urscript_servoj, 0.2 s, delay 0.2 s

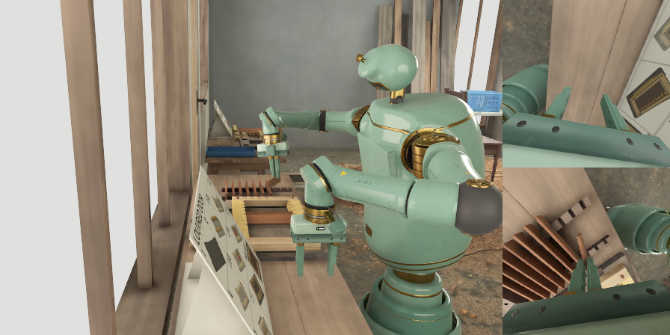R joints 67 76 -51 119 135 -118 13, 407 -343 88, -11 16 -98, -92 36 16, 5. L joints 93 81 -82 127 122 -109 -10, 399 362 84, 0 0 -100, 100 1 0, 56. Torso joints 228. Base. Camera 598 1220 553, -6 -96 -27, -100 6 2
servoj([1.1620, 1.3206, -0.8951, 2.0808, 2.3480, -2.0533, 0.2195]) # right
rq_move(243) # right
servoj([1.6285, 1.4205, -1.4385, 2.2110, 2.1378, -1.8939, -0.1661]) # left
rq_move(126) # left
set_torso([0.228])
set_base([0.000, 0.000, 0.0000])

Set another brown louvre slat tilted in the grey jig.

servoj([1.1998, 1.2370, -0.9372, 2.0518, 2.4155, -1.9118, 0.6087]) # right
rq_move(255) # right
servoj([1.6284, 1.4209, -1.4384, 2.2106, 2.1377, -1.8931, -0.1673]) # left
set_base([0.000, 0.000, 0.0001])
